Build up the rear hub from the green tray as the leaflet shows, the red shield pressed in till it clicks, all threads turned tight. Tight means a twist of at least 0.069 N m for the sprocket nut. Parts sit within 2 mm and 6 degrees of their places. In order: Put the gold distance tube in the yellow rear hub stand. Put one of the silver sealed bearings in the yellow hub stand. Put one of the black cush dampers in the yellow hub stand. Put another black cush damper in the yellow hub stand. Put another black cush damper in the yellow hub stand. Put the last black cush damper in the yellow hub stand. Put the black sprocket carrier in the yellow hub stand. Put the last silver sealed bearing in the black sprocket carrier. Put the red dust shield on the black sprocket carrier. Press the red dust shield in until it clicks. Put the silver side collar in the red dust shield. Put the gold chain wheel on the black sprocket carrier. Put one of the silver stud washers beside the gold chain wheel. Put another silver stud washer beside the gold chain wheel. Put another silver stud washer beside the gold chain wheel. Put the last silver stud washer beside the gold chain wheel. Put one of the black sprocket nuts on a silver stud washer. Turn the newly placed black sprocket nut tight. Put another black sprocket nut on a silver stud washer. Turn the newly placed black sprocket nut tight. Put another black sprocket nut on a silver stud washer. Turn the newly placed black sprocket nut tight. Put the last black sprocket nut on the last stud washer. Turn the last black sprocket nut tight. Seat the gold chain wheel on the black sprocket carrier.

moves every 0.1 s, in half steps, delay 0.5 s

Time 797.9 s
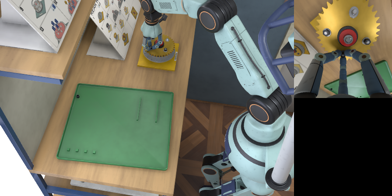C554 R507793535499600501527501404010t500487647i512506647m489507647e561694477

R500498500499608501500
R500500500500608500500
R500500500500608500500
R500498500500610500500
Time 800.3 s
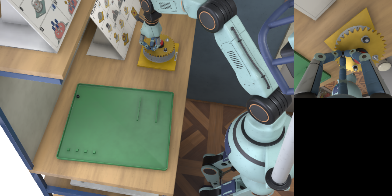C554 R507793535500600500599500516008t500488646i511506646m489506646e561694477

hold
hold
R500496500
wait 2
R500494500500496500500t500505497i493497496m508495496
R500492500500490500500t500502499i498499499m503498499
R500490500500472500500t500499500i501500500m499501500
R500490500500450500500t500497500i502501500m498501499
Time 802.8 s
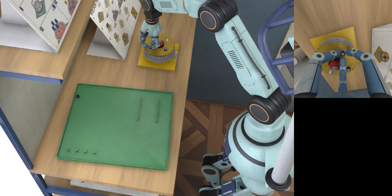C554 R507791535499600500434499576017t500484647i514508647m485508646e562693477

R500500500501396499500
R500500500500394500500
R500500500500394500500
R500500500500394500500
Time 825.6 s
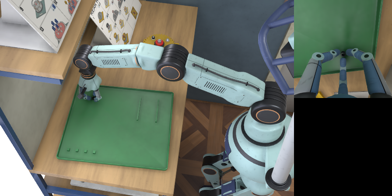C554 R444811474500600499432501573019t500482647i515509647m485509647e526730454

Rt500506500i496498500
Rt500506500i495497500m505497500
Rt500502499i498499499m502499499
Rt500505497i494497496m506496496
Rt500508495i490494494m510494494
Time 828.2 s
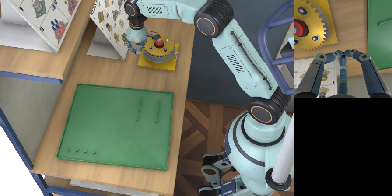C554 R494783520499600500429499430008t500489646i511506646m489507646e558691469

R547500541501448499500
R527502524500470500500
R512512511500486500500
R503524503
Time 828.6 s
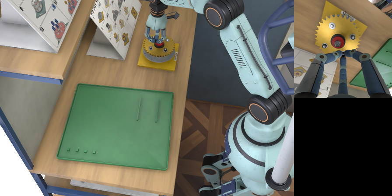C554 R515783539499600499486499401008t500489646i511506646m489507646e567689477

R500528500
R500524500
R500514500
R499506499
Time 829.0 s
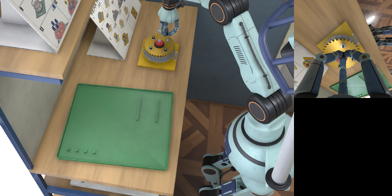C554 R526783549499600499525500403008t500489646i511507646m489506646e571690481

hold
hold
hold
hold
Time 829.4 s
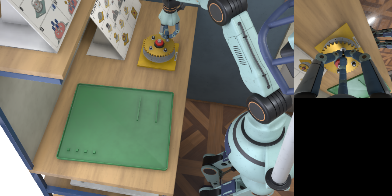C554 R527789550500600500527500404008t500489646i511507646m489506646e570691483

hold
R501500501i490493494m511494494
R501500501503500500500
R501500501
R503500500
R501502501
R501506501
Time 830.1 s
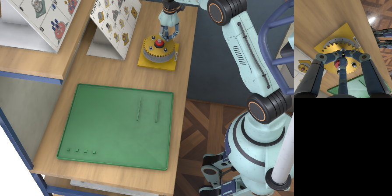C554 R527789550500600500527500404008t500489646i511507646m489506646e570692483

R500510500
R500510500
R499510499
R500508497
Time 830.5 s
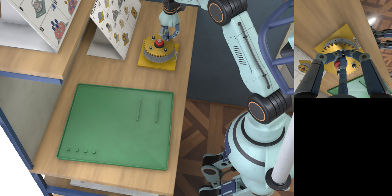C554 R527790550499600501527501404008t500489646i511506646m489506646e570691483

hold
R500504500
hold
hold
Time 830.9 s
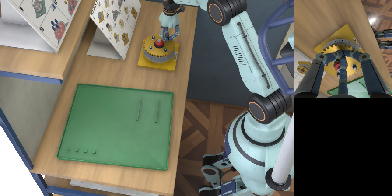C554 R527791550499600501527501404008t500489646i511506646m489507646e570692483

R500504500500522500500
R500504500500550500500
R500504500499576501500
R500504500499596501500i489495494
R500504500500602500500
R500504500500606500500
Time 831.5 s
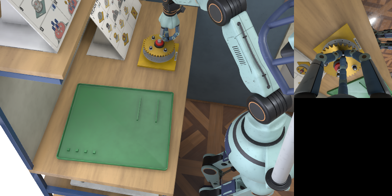C554 R527792550499600501525501403008t500489646i511506646m489506646e570692483

R500504500500606500500
R500504500499608501500
R500504500499608501500
R500504500500606500500
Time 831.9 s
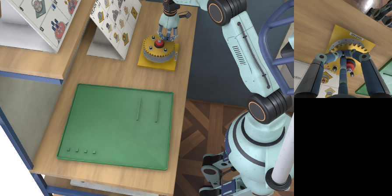C554 R527792550499600501465500406008t500489646i511506646m490507646e570692483

R497504500500606500500
R499502501499604501500
R499502501499604501500i488496494m509493494
R499504501500604500500
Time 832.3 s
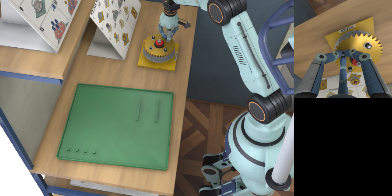C554 R527792550499600501409500459008t500489646i511506646m490507646e570692483

R499504501500606500500
R499502501500606500500
R499502501500608500500
R500502503501608501500
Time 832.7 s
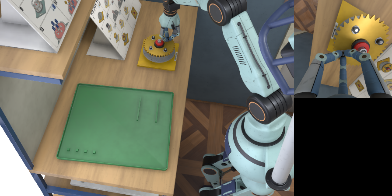C554 R527792550499600501407499537008t500489646i511506646m490506646e570692483

R500502503501606501500
R500502503499604501500
R500502503499604501500
R501502501500606500500
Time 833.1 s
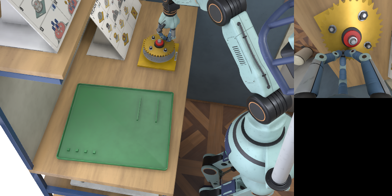C554 R527792550500600501461499592008t500489646i511506646m489506646e570692483

R501502501500604500500
R501502501500606500500
R501502501500606500500
R501502501500606500500
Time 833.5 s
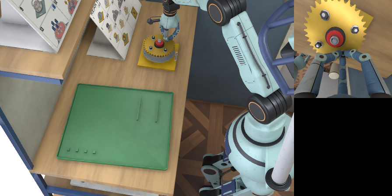C554 R527792550499600500539500592008t500489646i510506646m489506646e570692483

R501502501500604500500
R500502500500604500500i490495495m511495495
R500502500500604500500
R500502500500598500500
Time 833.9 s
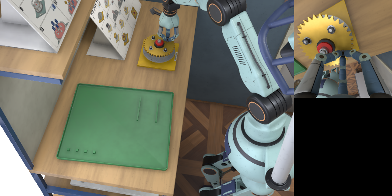C554 R527792550499600500593501536008t500489646i510506646m489506646e570692483

R500502500500560500500
hold
hold
hold
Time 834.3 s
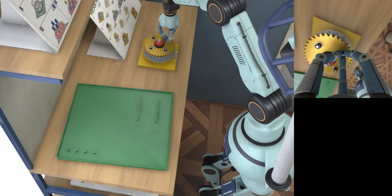C554 R527792550499600501591501459008t500489646i510506646m489506646e570692483

R501500499500496500500t500504498i495497497m505497497
R501498499500488500500t500499500i499500500m501500500
R500498500500470500500t500498500i502501500m498501500
R500496500500450500500t500497500i503502500m497502500
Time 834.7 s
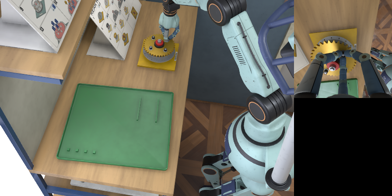C554 R527792550499600501570501429008t500489646i511506646m489506646e570692483

R500498500500426500500
R500500500501406499500
R500500500501396499500t500499500
R500500500500392500500
R500500500500394500500t500499500
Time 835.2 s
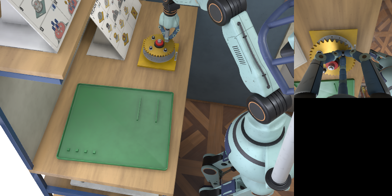C554 R527792550499600501578501437011t500487647i512507647m488506647e570692483

R500500500500396500500
R500500500500392500500
R500500500500392500500
R500500500500396500500
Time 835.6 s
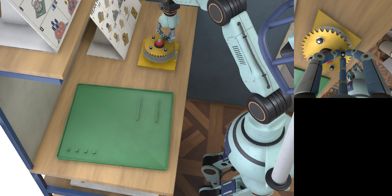C554 R527792550499600501600501498016t500485647i514508646m486508646e570692483

R500500500501394499500
R500500500501394499500
R500500500500394500500
R500500500499394499500
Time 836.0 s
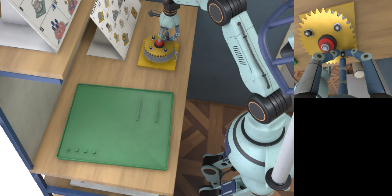C554 R527792550499600501569500572016t500484647i514508646m486508646e570692483

R500500500499394499500
R500500500500394500500
R501500501500394500500
R500500500500392500500
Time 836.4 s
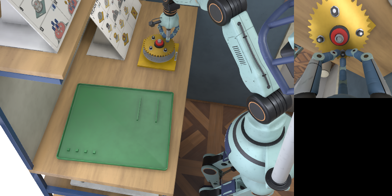C554 R527792550499600501497499600016t500484647i514508646m486508646e570692483

R500500500500394500500
R500500500501392499500
R500500500501394499500
R500500500500394500500
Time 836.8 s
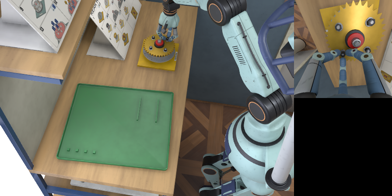C554 R527792550499600500426499567016t500484647i514508646m486508646e570692483

R500500500500396500500
R500500500500394500500
R500500500500400500500
R500502500500422500500
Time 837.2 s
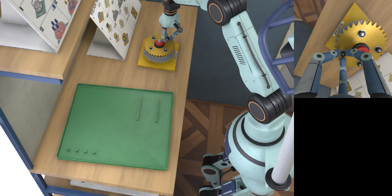C554 R527792550499600501400499492016t500484647i514508646m486508646e570692483

R500504500500452500500
R500504500500478500500
R500504500
hold
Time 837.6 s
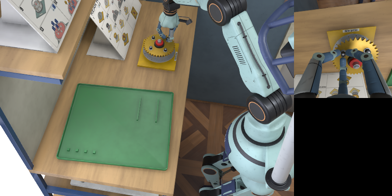C554 R527791550499600501437500423016t500484647i514508646m486508646e570692483

R500502500500500500500
hold
hold
R500500500500502500500t500505500i496498500m504498500
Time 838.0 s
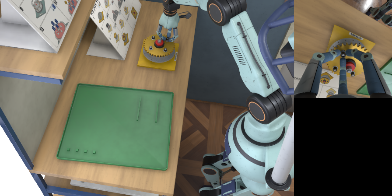C554 R527792550499600500473500404016t500484647i514508646m486508646e570692483

R500500500500504500500
R500500500500510500500t500505500m504498500
R500500500500520500500t500501500
R500500500500538500500t500504498i496498498m504497498
R500500500500558500500t500507496i492495495m508495495
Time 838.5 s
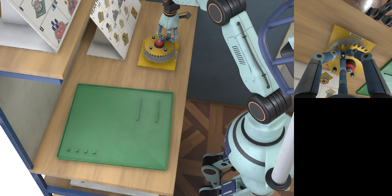C554 R527793550499600500473500404016t500484647i514508646m486508646e570692484

R500500500500580500500t500509495i489494493m511493493
R500500500500598500500
R500498500500606500500
R500498500500606500500
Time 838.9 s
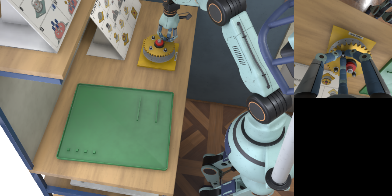C554 R527793550499600500465500406011t500488647i512507647m488507647e570692484

R500498500500608500500
R500498500500608500500
R499498501500606500500
R499498501500608500500
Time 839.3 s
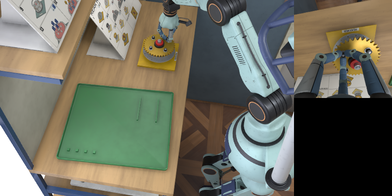C554 R527793550499600500419500441008t500489646i511506646m489507646e570692483

R500498500501608501500
R500498500501606501500i489496495m509493495
R500498500499608501500
R500498500499606501500
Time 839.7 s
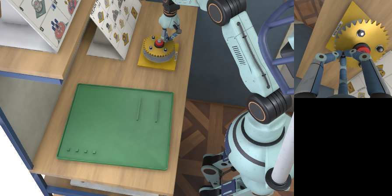C554 R527793550500600501402499518008t500489646i511506646m490507646e570692483

R501498501500610500500
R500498500500606500500
R500498500500608500500
R501498501500608500500
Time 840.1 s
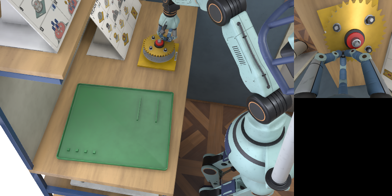C554 R527793550499600501446499584008t500488646i511506646m490506646e570692483

R501498501500608500500
R501498501501608501500
R500498500501606501500
R500498500500608500500
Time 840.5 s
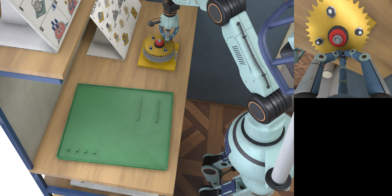C554 R527793550500600501524500597008t500488646i511506646m489506646e570692483

R500498500500608500500
R500498500500608500500
R500498500500606500500
R500498500500600500500
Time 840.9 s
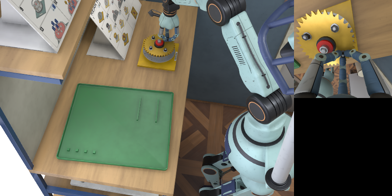C554 R527793550499600501587500549008t500488646i510506646m489505646e570692483

R500498500500562500500
hold
hold
R500498500500500500500
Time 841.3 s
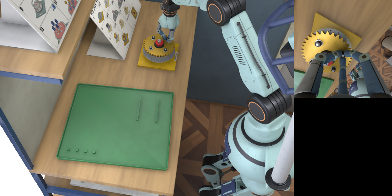C554 R527793550499600501595501469008t500488646i510506646m489506646e570692483

Rt500506497i493496496m508496496
R500496500500496500500t500502499i498499499m503499499
R500492500500488500500t500499500i501501500m499500500
R501492499500472500500t500497500i503502500m497501500
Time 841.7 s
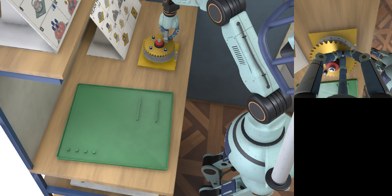C554 R527793550500600501570501429008t500488646i510506646m489506646e570692484

R501494499500452500500t500497500
R500498500500424500500
R500500500500404500500i501500500m499501500
R500502500500396500500t500499500
R500500500500396500500m500501500
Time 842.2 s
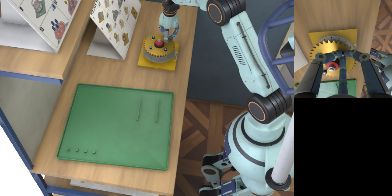C554 R527792550500600501573501432010t500487647i511507647m488506647e570692483

R500500500500394500500
R500500500500394500500
R500500500500396500500
R500500500500394500500
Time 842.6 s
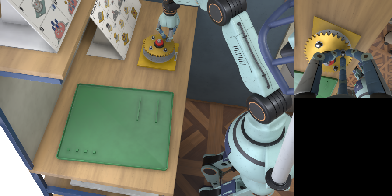C554 R527791550500600501598501479015t500485647i514508646m486507647e570692483

R500500500500394500500
R500500500500396500500
R500500500500394500500
R500500500500394500500
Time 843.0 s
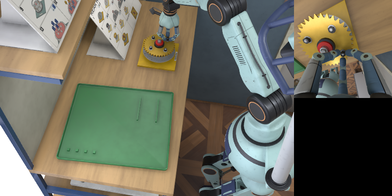C554 R527791550499600501583500556016t500484647i514508646m486508647e570692483

R500500500501394499500
R500500500501394499500
R500500500500392500500
R500500500500394500500
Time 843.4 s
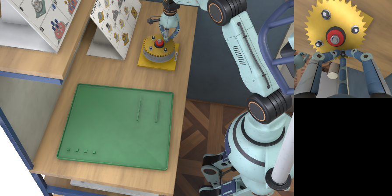C554 R527791550499600501517500599016t500484647i514508646m486508647e570692483

R500500500500396500500
R500500500501392499500
R500500500501394499500
R500500500499396499500
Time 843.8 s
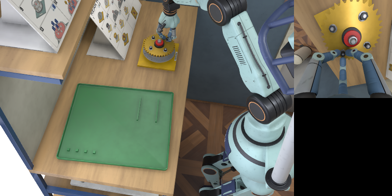C554 R527791550499600501441499580016t500484647i514508646m486508647e570692483

R500500500499394499500
R500500500500394500500
R500500500500394500500
R500500500501398499500
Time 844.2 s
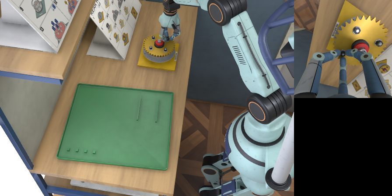C554 R527791550499600501401499512016t500484647i514508646m486508647e570692483

R500502500500424500500
R500504500500454500500
R500506500500476500500
R500506500
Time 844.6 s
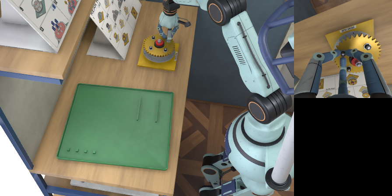C554 R527791550499600500422500437016t500484647i514508646m486508647e570692483

hold
hold
R500500500
hold
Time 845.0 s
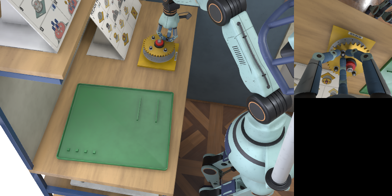C554 R527792550500600500470500405016t500484647i514508646m486508647e570692483

Rt500505500i496498500m505497500
R500500500500502500500
R500500500500504500500t500505500
R500500500500510500500t500501500i499500500m502499499
R500500500500520500500t500504497i495497497m506497496
R500502500500538500500t500507496i491495495m510494494
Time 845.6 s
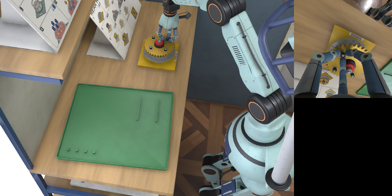C554 R527793550500600500473500404016t500484647i514508646m486508647e570692484

R500500500500558500500t500509495i489494493m512493493
R500500500500580500500
R500500500500596500500
R500498500500606500500m510493494
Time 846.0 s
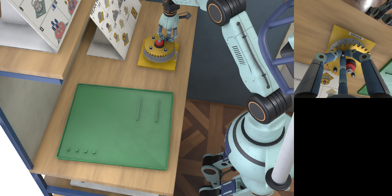C554 R527793550499600500470500405010t500487647i512507647m488507648e570692484

R500498500500608500500i490495495
R500500500500606500500
R500498500500606500500
R500498500500608500500
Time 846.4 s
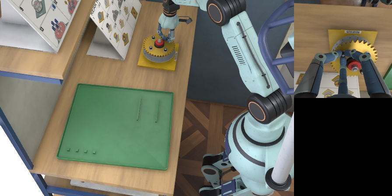C554 R527793550500600500433500426008t500488646i511506646m490506646e570692484

R500500500501608501500
R500500500501606501500
R500500500499608501500t500506498i492499497m507494496
R500498500499608501500t500506497i491497496m508494495
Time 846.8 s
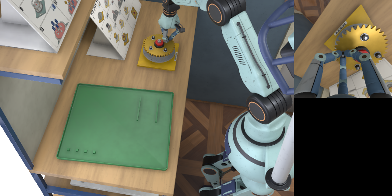C554 R527793550500600501400500498008t500488646i511506646m490506646e570692484

R500498500500608500500t500507497i490496495m509494495
R500500500500606500500t500509496i489495494m510493494
R500500500500606500500
R500498500500608500500
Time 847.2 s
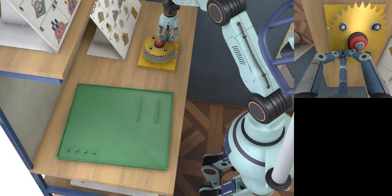C554 R527793550499600501430499571008t500488646i511506646m490506646e570692483

R500498500500608500500m511493494
R501498501500608500500
R501498501500606500500
R500500500501608501500
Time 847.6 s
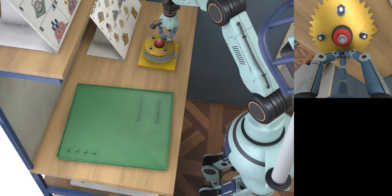C554 R527793550499600501504499600008t500488646i511506646m489506647e570692483

R500498500501608501500
R500498500500606500500
R500500500500608500500
R500498500500608500500
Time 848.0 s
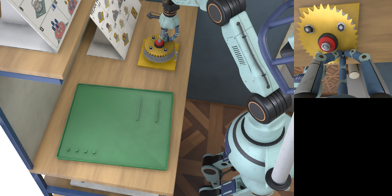C554 R527793550500600501576500566008t500488647i511506646m489506647e569692484

R500498500500600500500
R500498500500560500500
R500498500500520500500
hold
